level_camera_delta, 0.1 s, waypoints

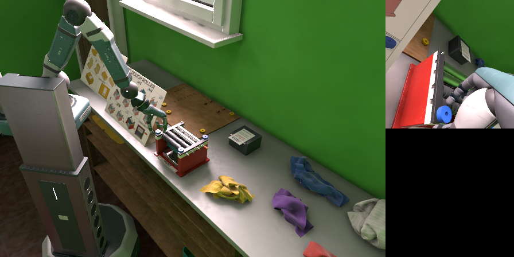R -141 881 1172, 2 98 -21, 98 2 18, 24, tips 15 20 125, 15 74 126, 7 44 71. Base. Camera 1890, 1 59 80, 100 -2 0

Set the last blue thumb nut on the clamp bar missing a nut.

R500500500500500500499t500500500i500500500m499499503 B501500500
